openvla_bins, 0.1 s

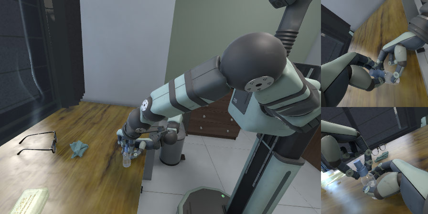R -128 190 590, -50 51 -70, -87 -29 40, 25, tips 13 21 104, 20 58 105, 6 58 105, -9 36 47. L -127 159 571, -13 91 38, 58 38 -72, 15, tips 13 -25 104, 20 -53 105, 5 -52 105, -8 -36 47. Camera 464, 12 -92 -38

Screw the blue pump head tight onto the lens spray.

128 128 128 128 128 128 32 128 128 128 128 128 128 128 128 128 128 128 128 128 128 128 122 162 142 0 128 128 128 128 128 128 128 128 128 128 128 128
